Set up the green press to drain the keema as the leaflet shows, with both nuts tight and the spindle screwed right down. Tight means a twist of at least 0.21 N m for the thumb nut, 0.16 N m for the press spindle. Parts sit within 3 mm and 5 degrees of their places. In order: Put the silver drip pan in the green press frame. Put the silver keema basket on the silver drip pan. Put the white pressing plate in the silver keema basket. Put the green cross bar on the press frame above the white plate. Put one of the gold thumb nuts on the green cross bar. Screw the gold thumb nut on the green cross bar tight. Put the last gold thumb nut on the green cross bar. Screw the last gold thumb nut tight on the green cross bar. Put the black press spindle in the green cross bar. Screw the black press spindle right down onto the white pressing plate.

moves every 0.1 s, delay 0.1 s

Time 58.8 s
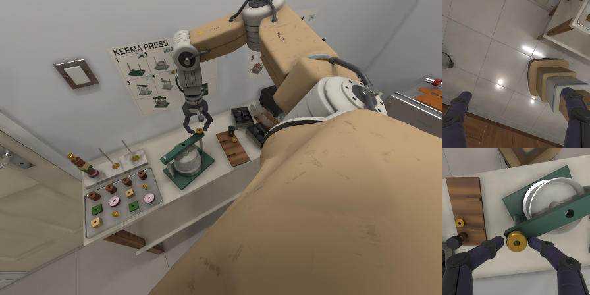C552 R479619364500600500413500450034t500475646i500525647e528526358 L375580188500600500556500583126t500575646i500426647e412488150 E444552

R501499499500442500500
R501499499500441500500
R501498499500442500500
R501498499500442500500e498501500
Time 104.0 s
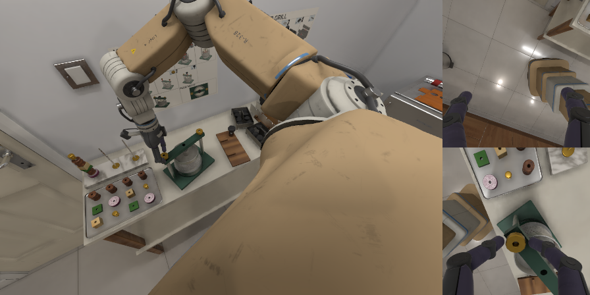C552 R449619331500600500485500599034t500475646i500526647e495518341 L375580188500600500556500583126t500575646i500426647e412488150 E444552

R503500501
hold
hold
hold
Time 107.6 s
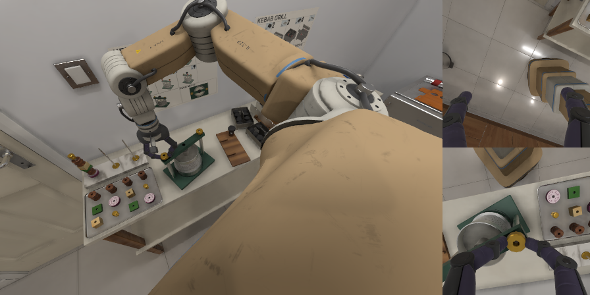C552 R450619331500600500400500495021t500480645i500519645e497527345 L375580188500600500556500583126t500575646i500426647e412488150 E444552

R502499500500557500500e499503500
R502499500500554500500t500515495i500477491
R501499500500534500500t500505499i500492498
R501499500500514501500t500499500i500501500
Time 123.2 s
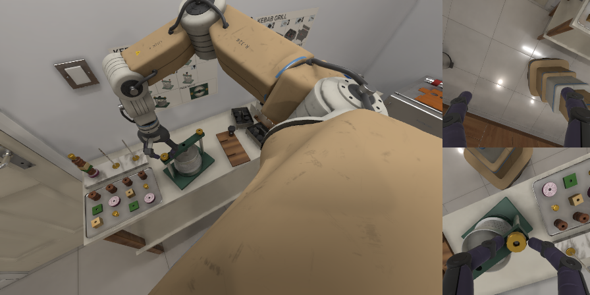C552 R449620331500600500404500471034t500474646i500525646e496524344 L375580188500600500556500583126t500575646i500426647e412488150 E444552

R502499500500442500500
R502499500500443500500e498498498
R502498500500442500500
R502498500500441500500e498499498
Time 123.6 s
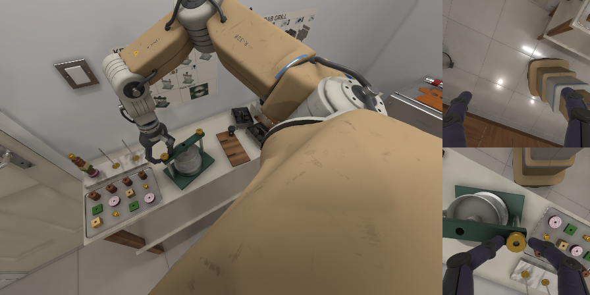C552 R450620331500600500459500409034t500474646i500525646e495521342 L375580188500600500556500583126t500575646i500426647e412488150 E444552

R501499500500443500500
R501499500500442500500e499503500
R502499500500442500500
R502499500500442500500e499503500
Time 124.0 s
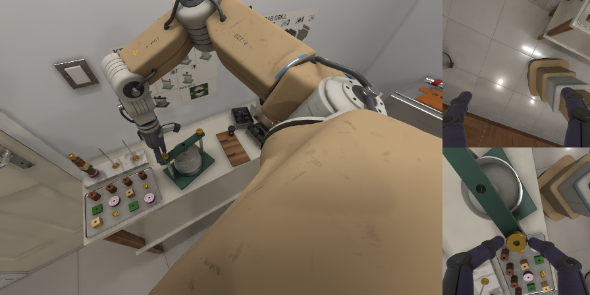C552 R450620331500600500540500408034t500474646i500525646e495521342 L375580188500600500556500583126t500575646i500426647e412488150 E444552

R501499500500441500500
R502499500500442500500e499502500
R502498500500442500500
R502499500499442500500e499502500
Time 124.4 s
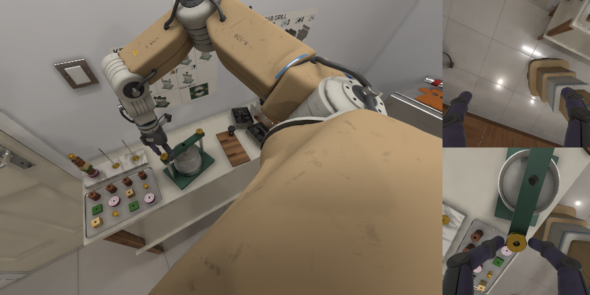C552 R450620331500600500595500469034t500474646i500525646e495521342 L375580188500600500556500583126t500575646i500426647e412488150 E444552

R501499500500442501500
R501499500500443501500e500500500
R502498500500442500500e499503500
R502499500500442500500
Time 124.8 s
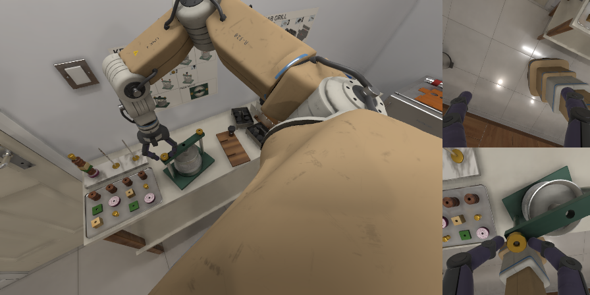C552 R449619331500600500586500551034t500474646i500525646e495521342 L375580188500600500556500583126t500575646i500426647e412488150 E444552

R502499500500442500500e498502499
R501499500500442500500
R502499500500442500500e499502500
R502499500500445500500
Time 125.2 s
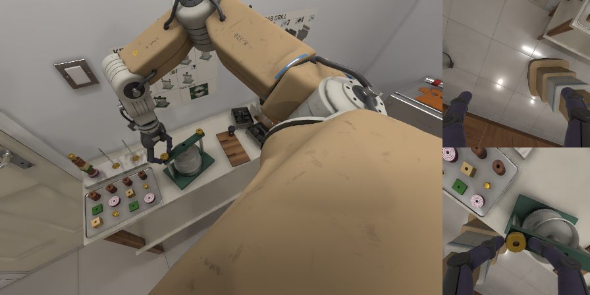C552 R449620331500600500519500598034t500474646i500525646e495520342 L375580188500600500556500583126t500575646i500426647e412488150 E444552

R502499500499465500500
hold
R501499500500498500500
hold
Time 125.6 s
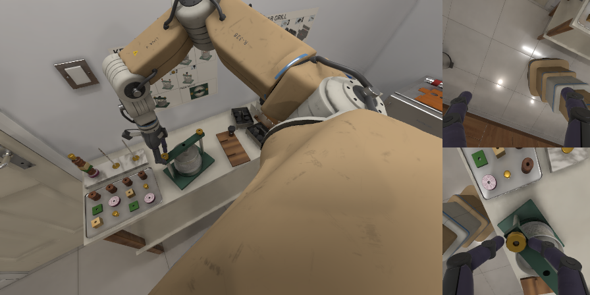C552 R449620331500600500488500599034t500474646i500525646e495520342 L375580188500600500556500583126t500575646i500426647e412489150 E444552

hold
R502498500t500501500
Rt500506498i500492498
R502498500t500505500i500496500
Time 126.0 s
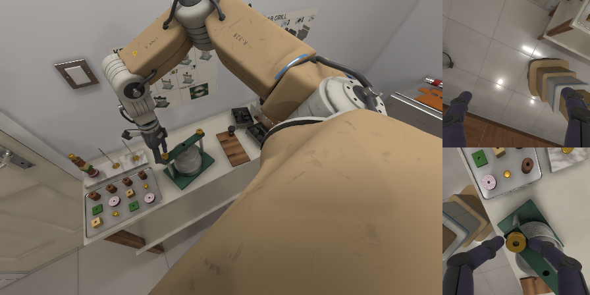C552 R450620331500600500488500599031t500476646i500524646e495520342 L375580188500600500556500583126t500575646i500426647e412489150 E444552

Rt500504500i500496500
Rt500501500
Rt500513495i500480493
Rt500525488i500464481
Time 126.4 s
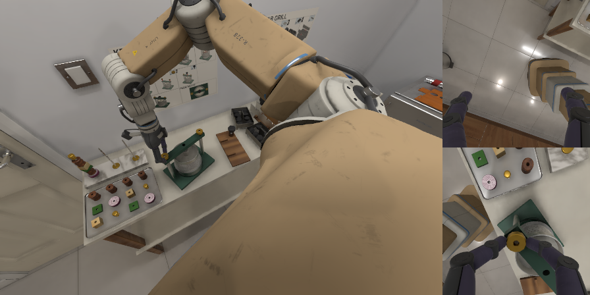C552 R450619331500600500488500599023t500479645i500520646e495520342 L375580188500600500556500583126t500575646i500426647e412489150 E444552

R502499500500504501500t500531483i500457473
R502498499500524501500t500530484i500459474
R501498499500546500500t500531483i500457473
R501498500500556500500t500531484
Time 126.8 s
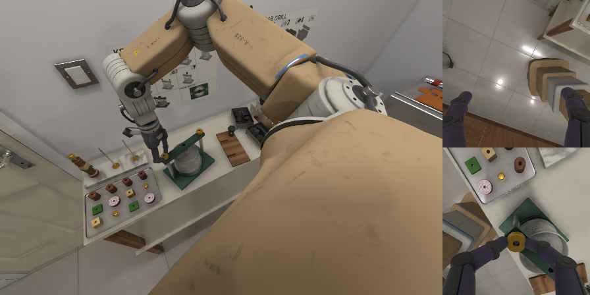C552 R450620331500600500521500598020t500481644i500518645e496522343 L375580188500600500556500583126t500575646i500426647e412488150 E444552

R501498500500559500500
R501498500500559500500
R502498500500558500500
R502498500500559500500
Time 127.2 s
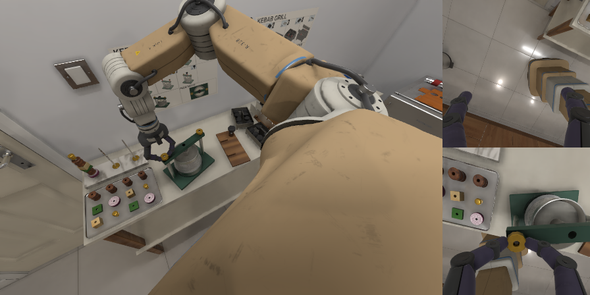C552 R450620331500600500588500548020t500481645i500518645e497527345 L375580188500600500556500583126t500575646i500426647e412489150 E444552

R501498500500558500500e499505500
R501498500500558500500e498502499
R502498500501560500500e498498498
R502498500500560500500
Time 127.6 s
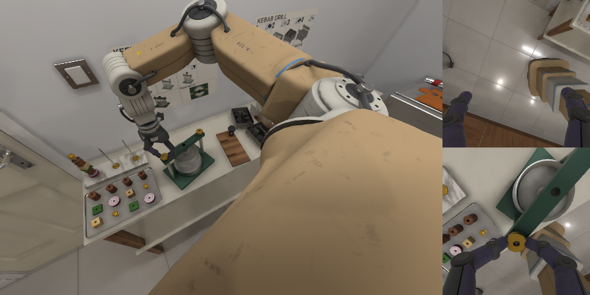C552 R449620331500600500594500465020t500481645i500518645e497528345 L375580188500600500556500583126t500575646i500426647e412489150 E444552

R502498500500558500500e499499499
R502498500500559500500
R502498500500558500500e497502498
R502498500500558500500e498498498
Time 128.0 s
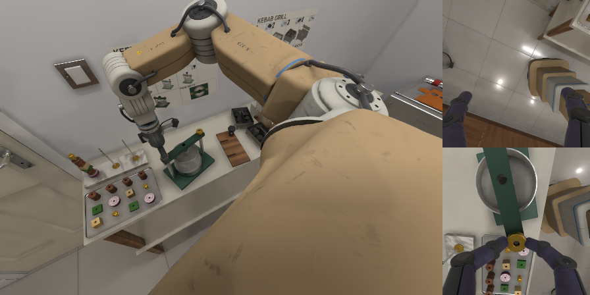C552 R450620331500600500535500406020t500481645i500519645e497528345 L375580188500600500556500583126t500575646i500426647e412488150 E444552

R502498500500558500500
R501498499500559500500e498499498
R501498500500559500500
R502498500500560500500e498498498
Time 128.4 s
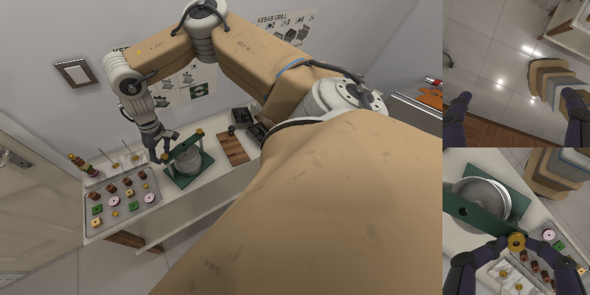C552 R450619331500600500453500412020t500481645i500518645e497528345 L375580188500600500556500583126t500575646i500426647e412488150 E444552

R502498500500558500500
R501498499500547500500e497499498
R501498500500536500500
R501498500500530500500e497501498
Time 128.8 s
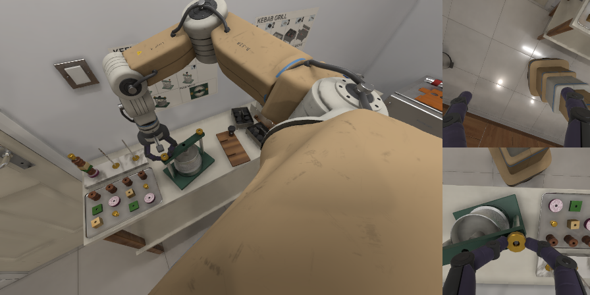C552 R450620331500600500407500462020t500481645i500518645e497528345 L375580188500600500556500583126t500575646i500426647e412489150 E444552

R502498500500529500500
R501498500500529500500e499500499
R501498500500527500500e497497497
R501498499500518500500
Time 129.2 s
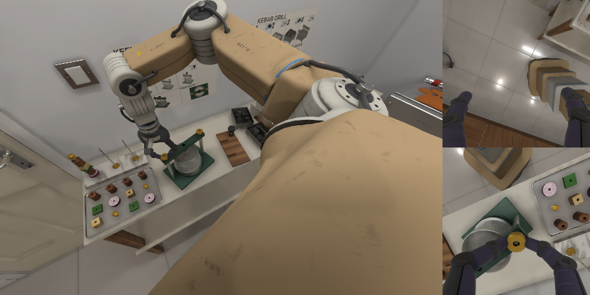C552 R449620331500600500400500501021t500481645i500519645e497528345 L375580188500600500556500583126t500575646i500426647e412488150 E444552

hold
hold
hold
Rt500516493i500475489
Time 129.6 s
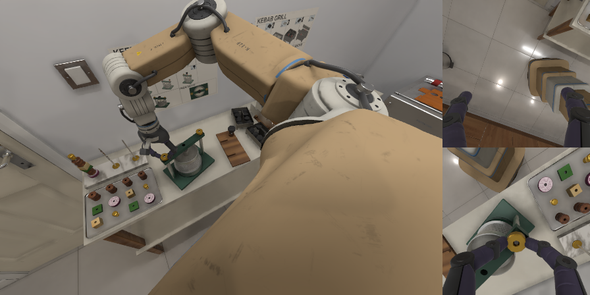C552 R449620331500600500400500507021t500481645i500519645e497528345 L375580188500600500556500583126t500575646i500426647e412489150 E444552

Rt500499500i500499500
Rt500498500i500502500
Rt500497500i500504500
R502499500
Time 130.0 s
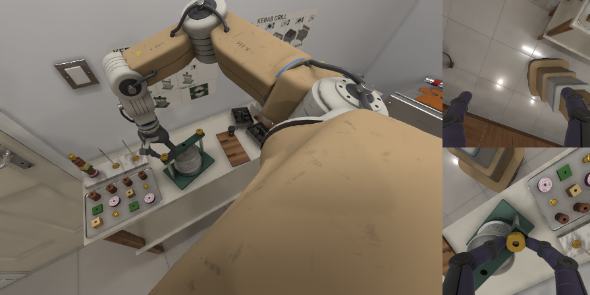C552 R449620331500600500400500508027t500477645i500521646e497528345 L375580188500600500556500583126t500575646i500426647e412489150 E444552

hold
R502494500
R502485500i500501500
R509478507500492500500t500498501i500503501
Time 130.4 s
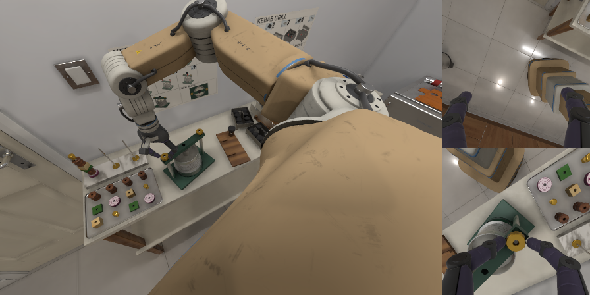C552 R449617331500600500400500508030t500476645i500523646e497526345 L375580188500600500556500583126t500575646i500426647e412489150 E444552

R521477519500479500500t500497501
R532482530500470500500t500497501i500503501e532482515
R540488538500466500500t500498500i500502500
R543493541500466500500t500498500i500502500
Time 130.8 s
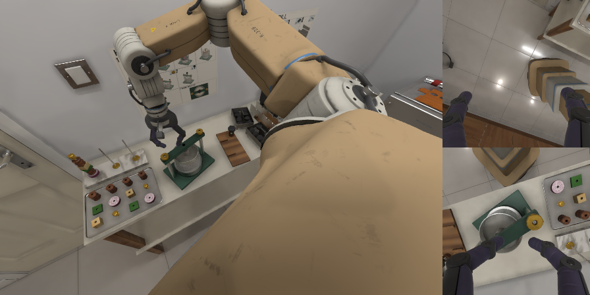C552 R461610342499600500404499471036t500473646i500526647e511519351 L375580188500600500556500583126t500575646i500426647e412488150 E444552

R543496541500466500500t500498500i500502500
R542496541500466499500t500498500i500502500
R541495540501466499500e536495507
R542495540501465500500t500498500i500502500
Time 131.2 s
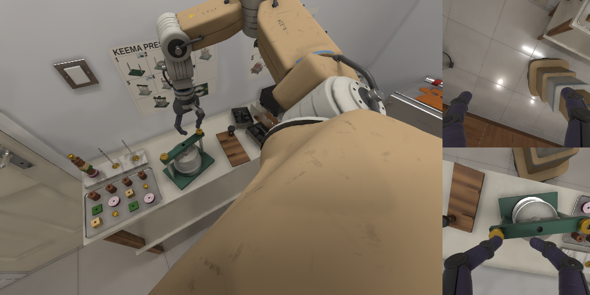C552 R478608360500600500430499429040t500471646i500528647e528518356 L375580188500600500556500583126t500575646i500426647e412488150 E444552

R542495539500465500500
R542495539501466500500t500498500i500502500
R541495539501467500500
R541495540501466499500t500498500i500502500
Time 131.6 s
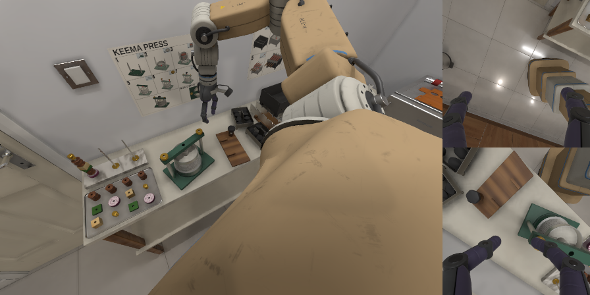C552 R496607377499600499473499404044t500469646i500530647e543519357 L375580188500600500556500583126t500575646i500426647e412488150 E444552

R540496540501466499500t500499500
R540501540502463500500t500498500i500502500e512508501
R538511537502460500500e507516503
R531526529502459499500t500498500i500502500e500524505
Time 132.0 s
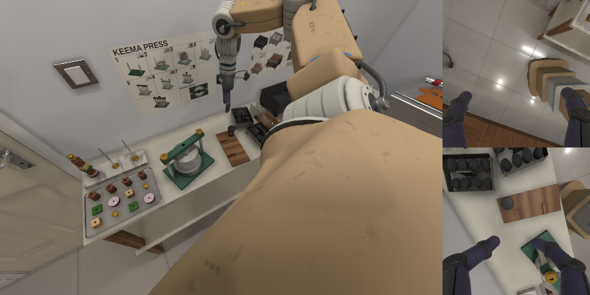C552 R512609393499600499526499403047t500467646i500532647e550523358 L375580188500600500556500583126t500575646i500426647e411489150 E444552

R518541517501463499500e496526505
R509551508501467500500t500498500i500502500e492530505
R503555502501470500500e489534504
R500547499502476500500i500502500e490528501
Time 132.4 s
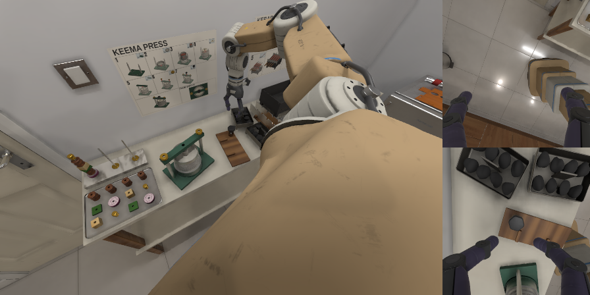C552 R517629398500600498568499426051t500465646i500533647e547535359 L374580188500600500556500583126t500575646i500426647e411488150 E444552

R499536497502482501500i500501500e493523502
R498520497501490501500e495515499
hold
hold
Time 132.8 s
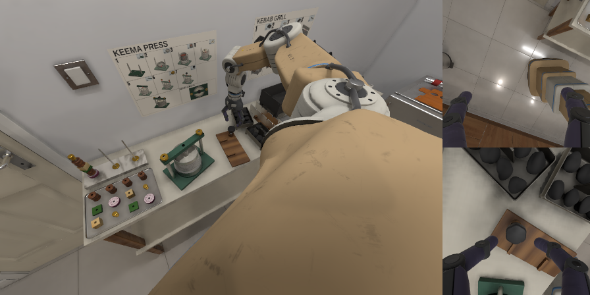C552 R517640398500600499580500439052t500465646i500534647e545542360 L375580188500600500556500583126t500575646i500426647e411489150 E444552

hold
R500499499500499500500
hold
hold
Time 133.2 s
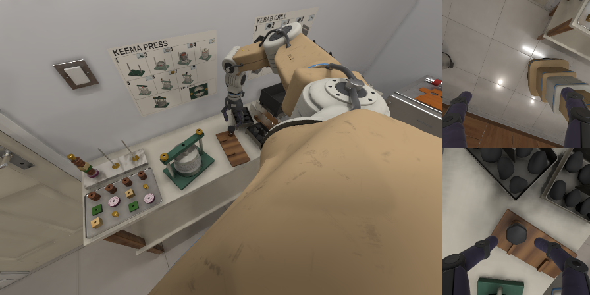C552 R517640398500600499580500440052t500465646i500534647e545542360 L375580188500600500556500583126t500575646i500426647e411489150 E444552

hold
hold
R500498498
R499497497
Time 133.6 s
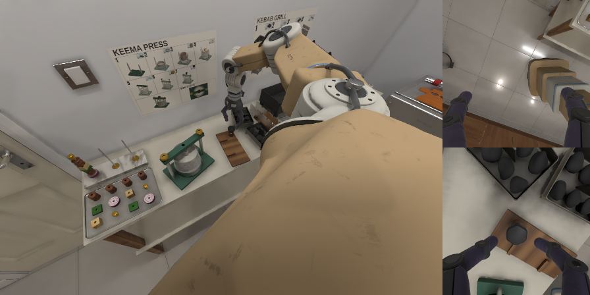C552 R517640398500600499580500440052t500465646i500534647e545542360 L375580188500600500556500583126t500575646i500426647e411489150 E444552

hold
hold
hold
R500503497501502500500
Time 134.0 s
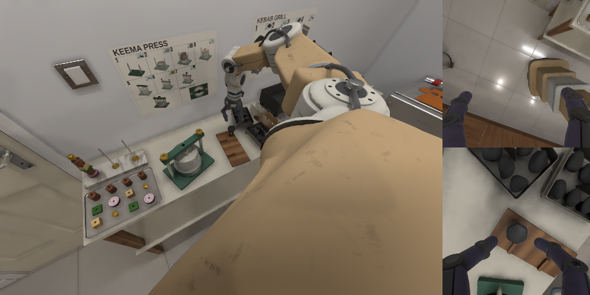C552 R517639398500600500580500440052t500465646i500534647e545542360 L375580188500600500556500583126t500575646i500426647e411489150 E444552

R500509496
R501516496500502500500
R501519498
R500517498500501501500
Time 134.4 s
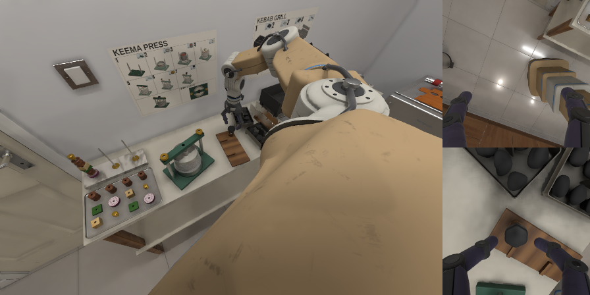C552 R517646397500600500578499438052t500465646i500534647e543545359 L375580188500600500556500583126t500575646i500426647e411489150 E444552

R500511498
R501505499
hold
R500498499501500500500
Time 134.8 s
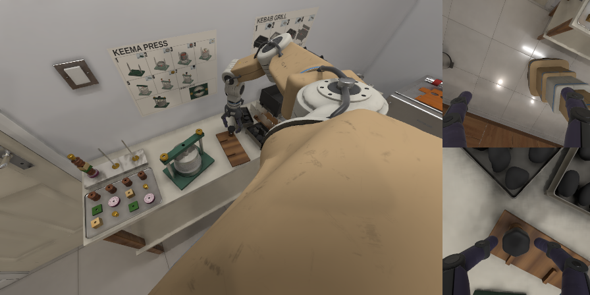C552 R517650397499600500578500438052t500465646i500534647e542547359 L375580188500600500556500583126t500575646i500426647e411489150 E444552

Rt500506500i500494500
Rt500502500i500497500
Rt500507499i500489498
Rt500505500i500495500
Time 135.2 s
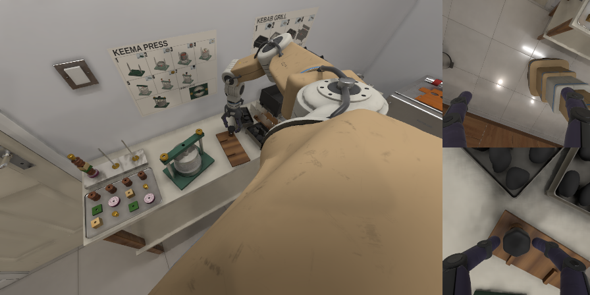C552 R517650397500600500578501438043t500469646i500529646e542547359 L375580188500600500556500583126t500575646i500426647e411489150 E444552

R501498498i500496500
Rt500501500
Rt500506498i500487496
Rt500513496i500478493
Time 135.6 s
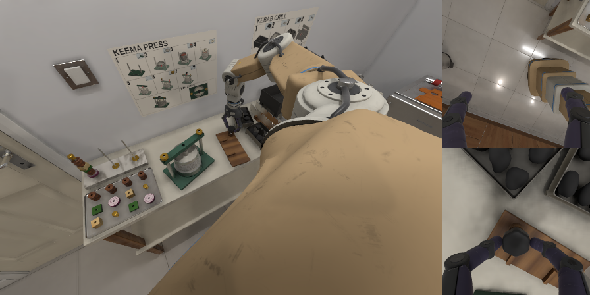C552 R517650397499600500578501438037t500472646i500526646e543547359 L375580188500600500556500583126t500575646i500426647e411489150 E444552

Rt500516495i500475491
Rt500516495
Rt500518494i500476491
hold
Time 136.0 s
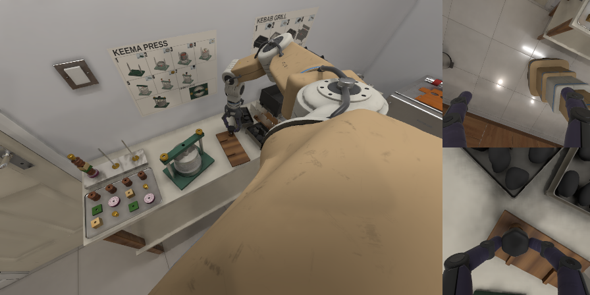C552 R517650397500600500578501438034t500473645i500524646e543547359 L375580188500600500556500583126t500575646i500426647e411489150 E444552

hold
R500490499
R500480499500499500500
R501465498500494500500
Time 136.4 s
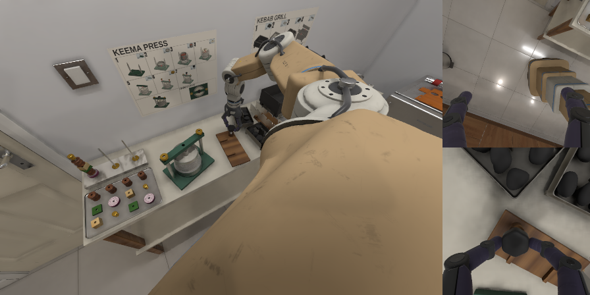C552 R517646397499600500579501438034t500473645i500524646e544545359 L375580188500600500556500583126t500575646i500426647e411489150 E444552

R501453498500488500500
R500446497500482500500
R498447495500477499500
R491448489500471499500
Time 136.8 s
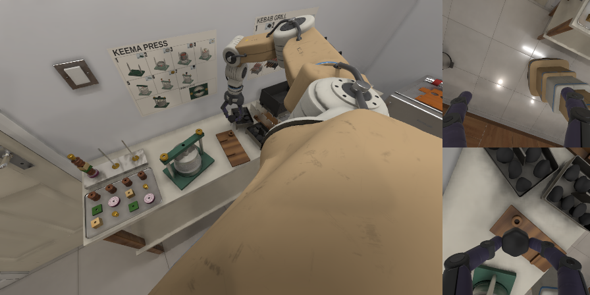C552 R516626397499600501591501459034t500473645i500524646e550535359 L375580188500600500556500583126t500575646i500426647e411489150 E444552

R484453482499468499500
R475462474499466499500e491479499
R468472468499466499500
R464479464500466499500e480480499
